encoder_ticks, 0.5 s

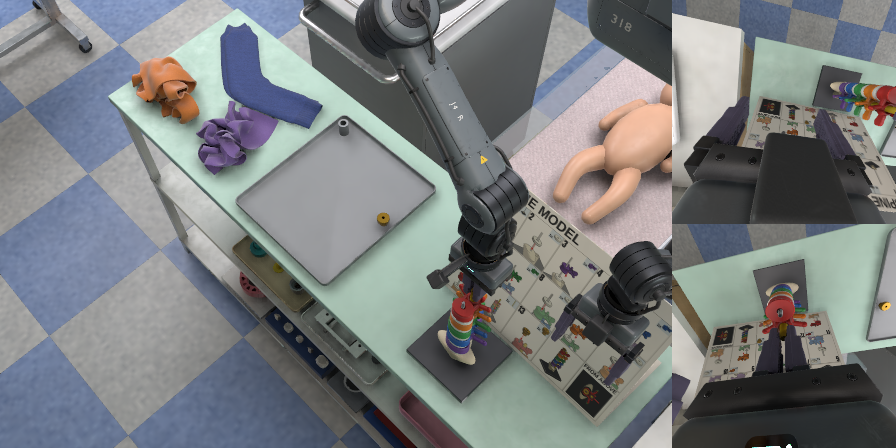R joints 94 6 -125 95 -55 1 -1, 421 -26 269, 0 0 -100, -1 -100 0, 11. L joints -12 2 -8 126 -17 -98 25, 393 182 292, 29 0 -96, 0 -100 0, 94. Torso joints 669. Base. Camera 949 312 1504, -31 -42 -85, -73 68 -7
3116,2116,625,3131,1418,2059,2034,11,1911,2072,1955,3486,1858,938,2330,94,669,0,0,2048

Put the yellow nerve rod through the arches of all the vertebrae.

3095,2110,616,3113,1429,2048,2025,26,1911,2072,1955,3486,1858,938,2329,94,669,0,0,2048
